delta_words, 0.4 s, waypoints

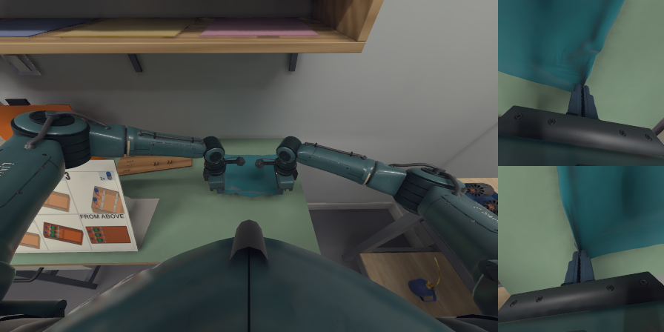R 117 536 360, 0 100 0, -4 0 100, 2. L -109 537 362, -1 100 1, 7 1 -100, 2. Base. Head 0 48. Camera 577, 0 74 67, 100 0 0

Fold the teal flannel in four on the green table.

R right 2 up 30 near 20 cw 1 close 2 L right 3 up 31 near 17 cw 2 close 2 B500500500 E500500
